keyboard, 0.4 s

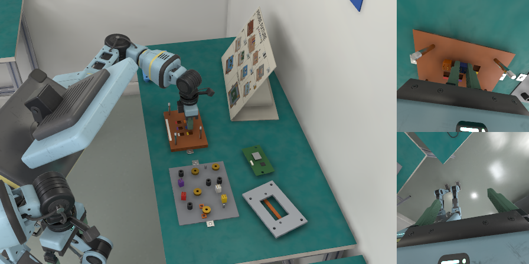R -287 990 620, 0 100 0, -29 0 -96, 110. L -28 1306 1379, 0 100 0, 18 0 -98, 16. Base. Camera 1337, 0 70 72, 100 0 0

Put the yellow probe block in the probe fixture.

L> r7 z14
